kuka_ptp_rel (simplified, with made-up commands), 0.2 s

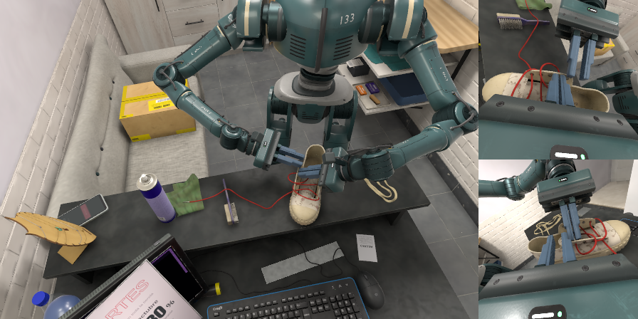R joints 57 53 -80 111 -38 26 -73, 415 -27 95, 11 96 -24, 98 -15 -15, 14. L joints 57 30 -63 90 -73 68 -49, 447 -10 79, -21 -78 -59, -98 14 16, 2. Torso joints 486. Base. Camera 951 -30 785, -59 -19 -79, -20 98 -9

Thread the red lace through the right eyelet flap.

R: PTP_REL {A1 -0.07, A2 -0.31, A3 -0.11, A4 -0.21, A5 -0.10, A6 -0.14, A7 -0.04}
L: PTP_REL {A1 -0.01, A2 -0.01, A3 0.01, A4 -0.10, A5 0.05, A6 0.04, A7 -0.08}
L: GRIP(0.2)
